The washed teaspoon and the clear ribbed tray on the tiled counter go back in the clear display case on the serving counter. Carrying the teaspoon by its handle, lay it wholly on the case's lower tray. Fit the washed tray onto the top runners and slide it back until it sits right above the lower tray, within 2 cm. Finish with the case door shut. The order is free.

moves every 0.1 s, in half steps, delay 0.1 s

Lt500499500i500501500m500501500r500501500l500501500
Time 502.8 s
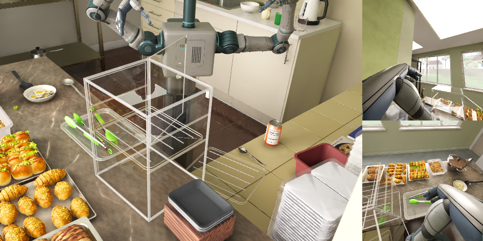C532 R463599568539582459408537487093t515490622i521603619m504605623r487605619l472601598e416601638 L595581602424544451487563577093t515510622i521397619m504395623r487394619l472398598e642651688

L499510496500502498500t500488500i500511503m500512500r500512500l500508504
L500526490501502494500i500510503r500512500
L499548480502506490500t500489500m500511500r500511500
L497570469503508484500t500488500i500508502m500512500r500510500l500505502
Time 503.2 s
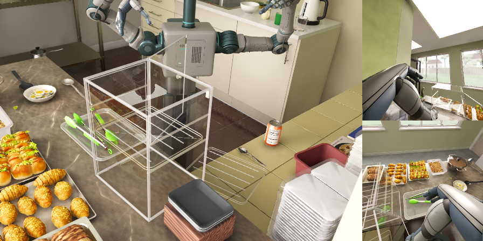C532 R463599568539582459408537487093t515490622i521603619m504605623r487605619l472601598e416601638 L595585601425546453490563577078t515499622i521406622m504406623r488406620l472406602e642652688

L494590462503510480500t500489500i500511501m500512500r500511500l500506502
L495600459504512478500t500491500i500512501m500512500r500510500
L495604457502514476500t500494500i500511500m500512500r500510500l501504502
L494608454502512474500t500496500i500510500m500512500r500512500l501503501
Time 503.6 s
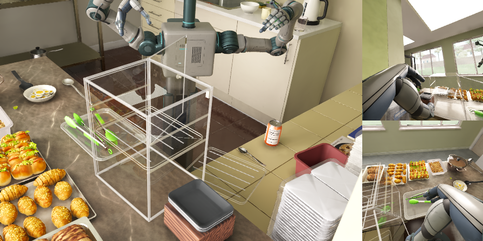C532 R463599568539582459408537487093t515490622i521603619m504605623r487605619l472601598e416601638 L594606593429558460506561579053t515487622i521418623m504420623r488418620l472412604e641655690

L494606454504512476500t500495500i500510500m500512500r500512500l500505502
L494608454504512476500t500494500i500512500m500506500r500506499l500508502
L493604456504512476500t500493500i500507500m500504500r500506500l500508502
L493606456504512474500t500493500i500505500m500502500r500504500l500510502
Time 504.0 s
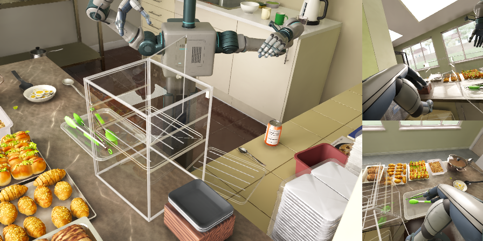C532 R464599568539582459408537487093t515490622i521603619m504605623r487605619l472601598e416601638 L593630583437571468525557579033t515481622i521432623m504433623r488430619l472419606e641656690

L493608456502512474500t500490500l500510501
L493608456502512476500t501490497i500507499m500504499l500510500
L493606456504512476500t500495500i500501500m500501500l500504500
L494608454504512476500i500499500l500502500
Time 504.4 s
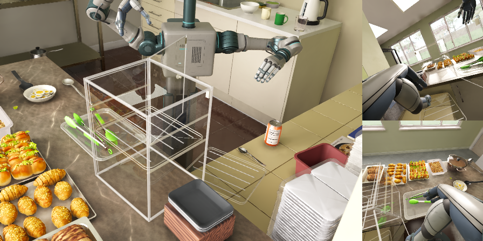C532 R464599568539582459408537487093t515490622i521603619m504605623r487605619l472601598e416601638 L592655574449583476543548577017t516469621i521438623m504436623r488434620l472431608e643652685

L494608454502512476500t499501501m500498500l500501500
L491608456502512474500m500499500
L491606456504512476500i500499500
L493606456504512476500
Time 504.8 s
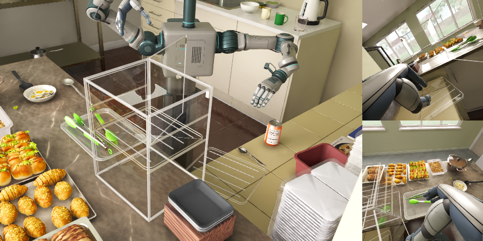C532 R464599568539582459408537487093t515490622i521603619m504605623r487605619l472601598e416601638 L591680565463591483558537573020t515470622i521436623m504435623r488434620l472433608e644645674

L493606456502510476500
L491606456502510476500
L491602458502512476500
L492590462501510480500e480506428
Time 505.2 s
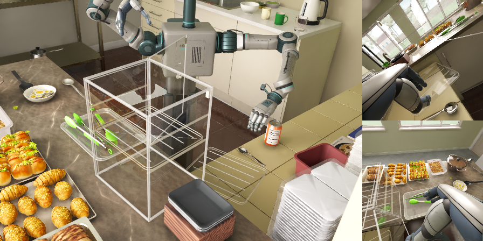C532 R464599568539582459408537487093t515490622i521603619m504605623r487605619l472601598e416601638 L590706555481598490572521566020t515470622i521435623m504435623r488434620l472433608e641639652

L495570471501506484500
L497548481500504490500
L498526489499502494500
hold
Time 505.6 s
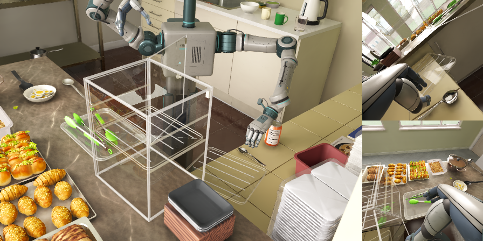C532 R464599568539582459408537487093t515490622i521603619m504605623r487605619l472601598e416600638 L589718550489599491576515564020t515470622i521435623m504435623r488434620l472433608e638641644

L500500500
L500500500500500500500
L500500500
L504506499502500498500
L509516497505500495500
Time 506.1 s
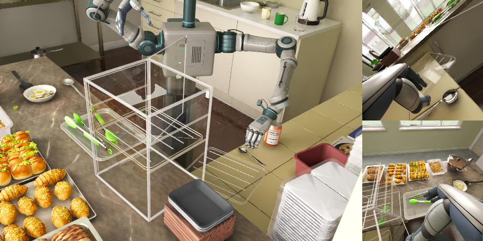C532 R464599568539582459408537487093t515490622i521603619m504605623r487605619l472601598e416600638 L589718550489599491576514564020t515470622i521435623m504435623r488434620l472433608e638641643

L513528496508498489500
L517540495511496486500
L517544495510496488500
L511540498507498493500
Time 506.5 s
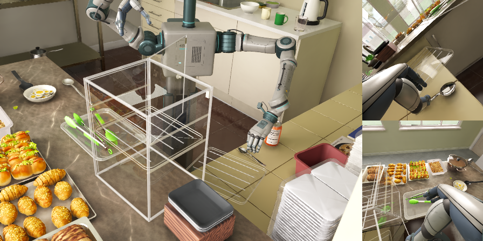C532 R463599568539582459408537487093t515490622i521603619m504605623r487605619l472601598e416600638 L593726549498600498576503565020t515470622i521435623m504435623r488434620l472433608e635640637

L506532499
L502526498500500498500
L500518500
L500508500
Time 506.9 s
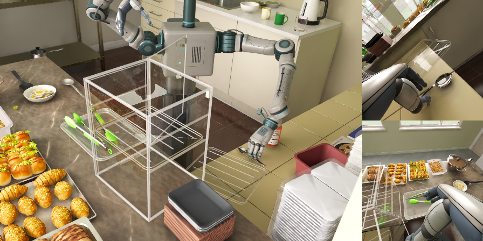C532 R464599568539582459408537487093t515490622i521603619m504605623r487605619l472601598e416600638 L594732549500600500575500566020t515470622i521435623m504435623r488434620l472433608e634642635

hold
hold
L500504500
L500506500
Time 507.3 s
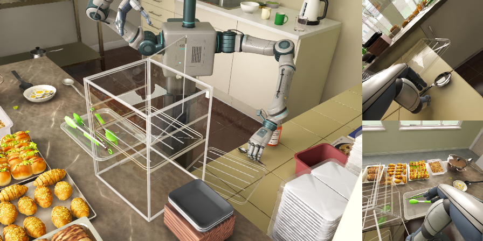C532 R464599568539582459408537487093t515490622i521603619m504605623r487605619l472601598e416600638 L594733549500600500575500566020t515470622i521435623m504435623r488434620l472433608e633642635

L500504500
hold
hold
L500504500
L500506500
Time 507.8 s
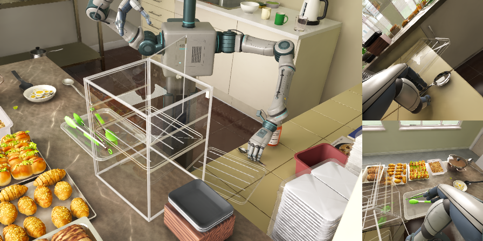C532 R463599568539582459408537487093t515490622i521603619m504605623r487605619l472601598e416600638 L594734549500600500575500566020t515470622i521435623m504435623r488434620l472433608e633643634

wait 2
Lt500495500i500507499m500505500r500506500l500505500
hold
Lt500495500m500505500r500506500l500504500
Lt500495500i500505499m500505500r500506500l500504500
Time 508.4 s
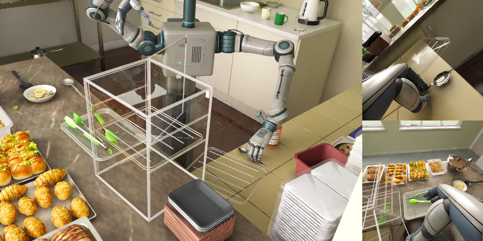C532 R463599568539582459408537487093t515490622i521603619m504605623r487605619l472601598e416600638 L594734549500600500575500566013t515468622i521440622m504439623r488439620l472436608e633643634

Lt500495500i500505499m500505500r500506500l500504500
Lt500495500i500505499m500505500r500506500l500504500
L500504500m500505500r500504500l500504500
Lt500495498m500501499r500504500l500507499
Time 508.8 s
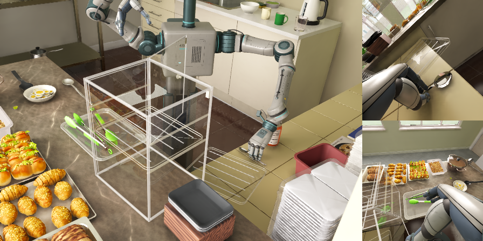C532 R463599568539582459408537487093t515490622i521603619m504605623r487605619l472601598e416600638 L594734549500600500575500566004t515465623i521446621m504445623r488447620l472442608e633643634

Lt501491496i499503499m500501498
L500504500t501489496i499504499
Lt501489496i500505498m500503499r500502499l500502500
Li500506498
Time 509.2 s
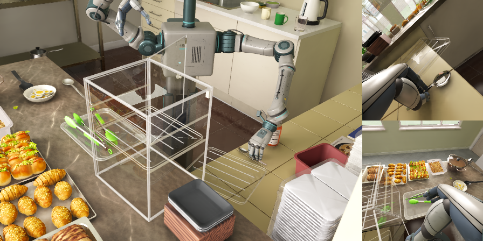C532 R463599568539582459408537487093t515490622i521603619m504605623r487605619l472601598e416600638 L594734549500600500575500566003t515463622i521445621m504444622r487449620l472448607e633643634

Lt500491497
Lr500501500
hold
hold
L500492500
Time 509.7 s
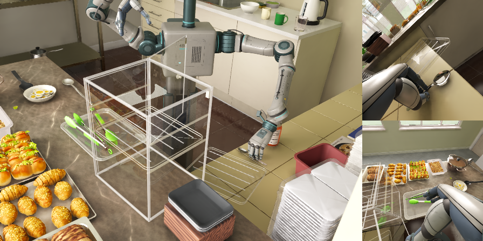C532 R463599568539582459408537487093t515490622i521603619m504605623r487605619l472601598e416600638 L594734549500600500575500566003t515463622i521445621m504445623r487450620l472449606e633643634

L500480500
L500468500
L500462502i500503499r500498500l500498500
L500464500t501495498
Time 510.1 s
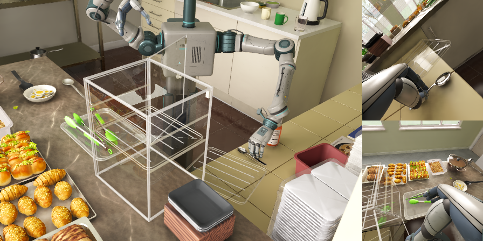C532 R464599568539582459408537487093t515490622i521603619m504605623r487605619l472601598e416600638 L594729549500600500575500566000t515458620i521448620m504447622r487451619l472449606e634639636

L500474500
L500488500m500501500l500499500
Li499504499
hold
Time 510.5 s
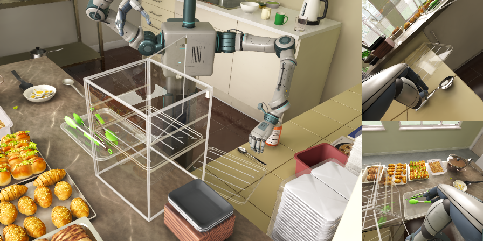C532 R463599568539582459408537487093t515490622i521603619m504605623r487605619l472601598e416600638 L594725549500600500575500566000t515457620i521448620m504448622r487449619l472447607e634638637

Lt501499500i500502499m500499500
hold
Lt501504502i501494502m500497501
Lt500519504i501479504m500485504r501507495l501502499
Lt500533504i502460502m501471505r503516482l507512493
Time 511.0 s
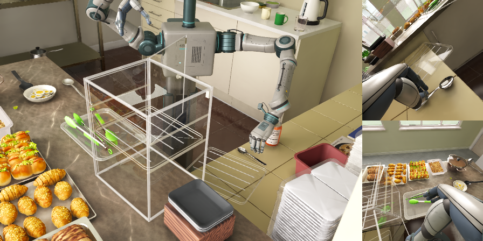C532 R463599568539582459408537487093t515490622i521603619m504605623r487605619l472601598e416600638 L594725549500600500575500566008t515464623i522440622m504442624r487451618l473447607e634638637

Lt500538501i502460498m502461501r504518468l510519479
Lt500532497m502465497r503512469l508517470
Lt500519497i500486496r501504477l504509472
Lt500511498m501489498r500500489l501502484
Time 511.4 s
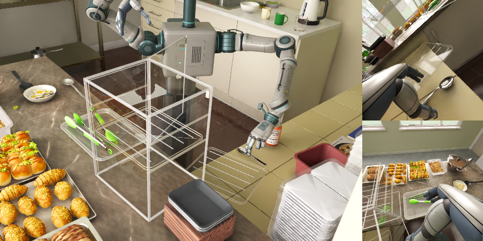C532 R463599568539582459408537487093t515490622i521603619m504605623r487605619l472601598e416600638 L594725549500600500575500566086t515503624i524401621m506402625r492469585l481467582e634638637

Lt499505499
Lt500497499i500506502m500505499l501499498
Lt500489499i500511503m500511499
Lt500489500i500511503m500510500
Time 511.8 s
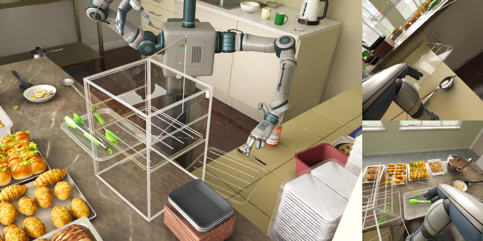C532 R463599568539582459408537487093t515490622i521603619m504605623r487605619l472601598e416600638 L594725549500600500575500566091t515506622i524401620m506399623r492469578l481468571e634638637

Lt500488500i500511502m500512500
Lt500489500i500511501m500512500
Lt500490500i500513500m500512500
Lt500493500i500511500m500512500
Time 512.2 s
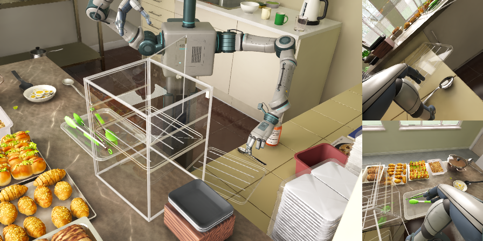C532 R463599568539582459408537487093t515490622i521603619m504605623r487605619l472601598e416600638 L594725549500600500575500566057t515490622i523418623m506417623r492469578l482468571e634638637

Lt500494500i500511500m500512500
Lt500494500i500512500m500512500
Lt500493500i500507500
Lt500492500i500506500m500506500
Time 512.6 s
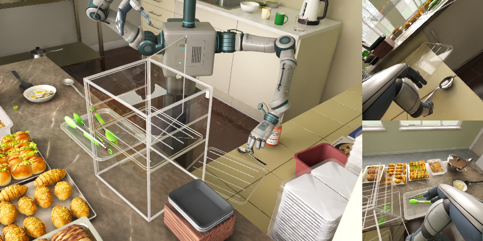C532 R463599568539582459408537487093t515490622i521603619m504605623r487605619l472601598e416600638 L594725549500600500575500566036t515482622i523432623m506431623r492469578l482468571e634638637

Lt500492500m500504500
Lt500493500i500502500m500501500
Lt501490497i499507499m500507498r500500498l501500499
Lt500495500i500501500m500501500r499500500l501500500
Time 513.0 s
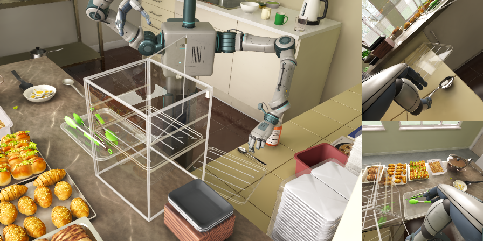C532 R463599568539582459408537487093t515490622i521603619m504605623r487605619l472601598e416600638 L594725549500600500575500566021t515472622i523436623m506436623r492469578l482468571e634638637

Lt501491498i500504499m500504499r500500499l501500499
Lt499500501i501497500m500497501r500500501l501500500
hold
hold
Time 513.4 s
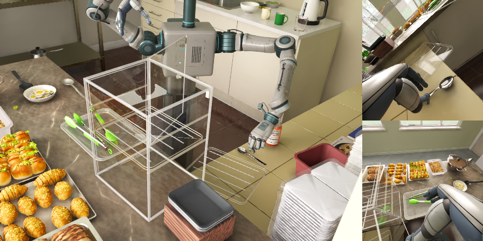C532 R463599568539582459408537487093t515490622i521603619m504605623r487605619l472601598e416600638 L594725549500600500575500566017t515468622i524436623m506436623r492469578l482468570e634638637

L500510500500496500500m500499500
L498520500500494500500t500501500
L498524500500494500500
L498524500500494500500
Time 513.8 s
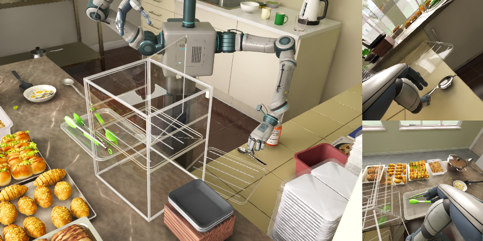C532 R463599568539582459408537487093t515490622i521603619m504605623r487605619l472601598e416600638 L594727549500600500573500568020t515470622i524435623m506435623r492469578l482468570e634638636

L498524500500496500500
L500522500
L500522500
L500518500
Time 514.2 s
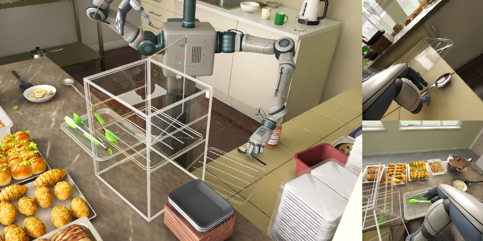C532 R463599568539582459408537487093t515490622i521603619m504605623r487605619l472601598e416600638 L593733549500600500572500570020t515470622i524435623m506435623r492469578l482468570e633640635

L500510500
L500504500
hold
hold
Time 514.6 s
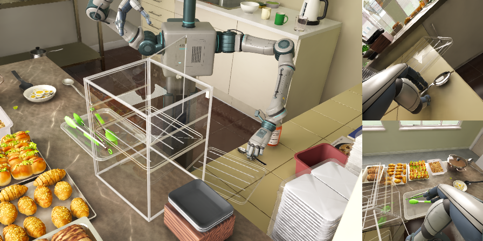C532 R463599568539582459408537487093t515490622i521603619m504605623r487605619l472601598e416600638 L593734549500600500572500570020t515470622i524435623m506435623r492469578l482468570e633641634

Lt500496500i500503500m500505500
hold
Lt500495500i500504500m500505500
L500502500t500496500i500504499m500505500
Lt500496500m500505500
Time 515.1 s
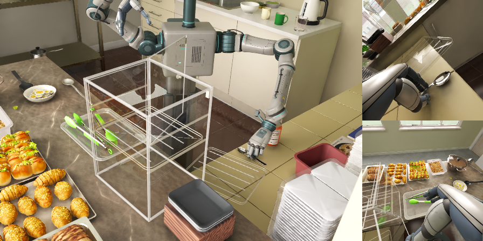C532 R463599568539582459408537487093t515490622i521603619m504605623r487605619l472601598e416600638 L593734549500600500572500570011t515466622i524440622m506441623r492469578l482468570e633641634

Lt500496500m500505500
Lt500496500m500505500
Lt499500500i500499501m500501500
hold
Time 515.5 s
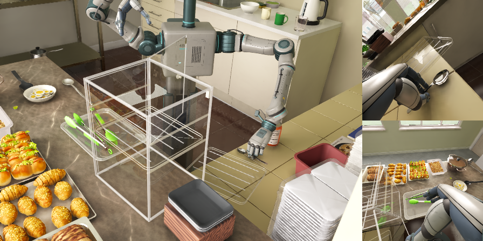C532 R463599568539582459408537487093t515490622i521603619m504605623r487605619l472601598e416600638 L594734549500600500572500570006t515464622i524441622m506445624r492469578l482468570e633641634

Lt500500499
Li500503500
Li500505499
Li500505499
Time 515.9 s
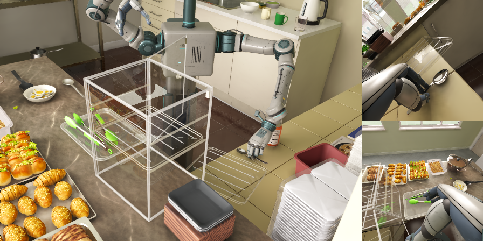C532 R463599568539582459408537487093t515490622i521603619m504605623r487605619l472601598e416600638 L593734549500600500572500570006t515465622i524442622m506445623r492469578l482468570e633641634

Li500505499
Lt500496499i499501500m500503499r500500499
Lt501492498i499502500m500505498r500501496l501500497
Lt501490497l502501496
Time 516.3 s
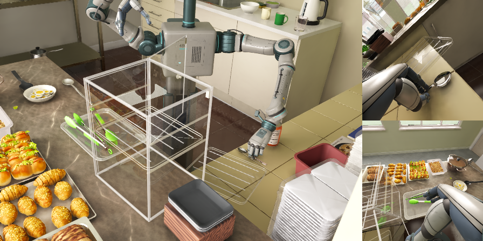C532 R463599568539582459408537487093t515490622i521603619m504605623r487605619l472601598e416600638 L593734549500600500572500570004t515465622i524445621m506446623r492469578l482468570e633641634

Lt501490497i499503499m499505498r500501496
Lr500501496l502501496
Li499504499r500501496l501501496
Lr500501496l501501496
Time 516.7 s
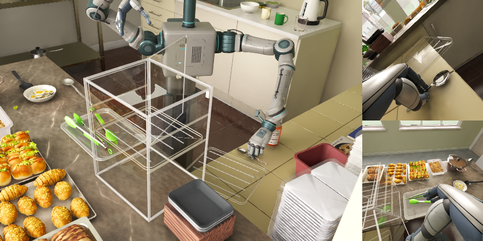C532 R463599568539582459408537487093t515490622i521603619m504605623r487605619l472601598e416600638 L593734549500600500572500570003t515463622i523445621m506446623r492470573l483469565e633641634

Lr500501496l501501496
Lr500501496l501500497
Li500503499r500501496
Lr500501496l500499499
hold
Lr500500496l500499499
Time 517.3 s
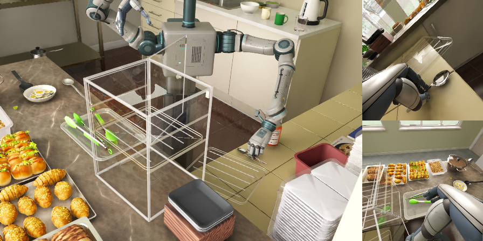C532 R463599568539582459408537487093t515490622i521603619m504605623r487605619l472601598e416600638 L593734549500600500572500570003t515464622i524445621m506446623r492472566l483469558e633641634

L500504500
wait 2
L500490500
L500478500e505494509
L500468500
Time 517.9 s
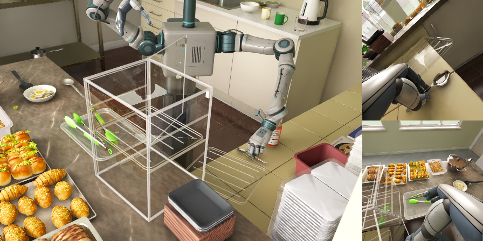C532 R464599568539582459408537487093t515490622i521603619m504605623r487605619l472601598e416600638 L593733549500600500572500570000t515461621i524446621m506448622r492472565l483469557e633641635

L500464500i499503499m500503499r499499498
L500468500t500496499
L500476500
L500486500m500503499r500500498l501500500
